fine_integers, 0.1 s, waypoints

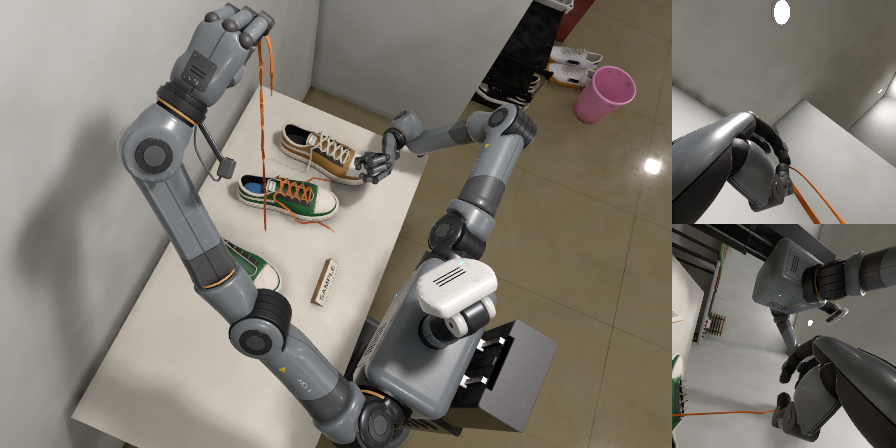R 371 -339 224, 63 78 -7, -65 57 51, 4, tips 17 32 108, 25 60 109, 6 44 75, -13 40 67. L 511 -123 887, 4 -95 -30, 16 30 -94, 0, tips 17 -40 108, 24 -51 110, 6 -45 64, -14 -43 56. Base. Camera 238 274 1452, 8 -35 -93, -86 -50 11
37068,-33861,22421,-3126,17276,10706,358,1739,3213,10755,2517,6043,10894,560,4398,7506,-1309,4008,6680,51083,-12284,88665,1674,24289,-17773,0,1736,-3985,10804,2423,-5081,10982,560,-4472,6358,-1358,-4309,5645,0,0,0

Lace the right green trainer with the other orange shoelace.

37162,-33886,22440,-3160,17266,10748,393,1740,3201,10779,2531,6106,10911,560,4414,7528,-1335,4071,6628,50987,-12304,88664,1675,24287,-17772,0,1833,-4725,10456,2329,-4346,10510,560,-4474,6349,-1343,-4251,5600,-18,0,-8
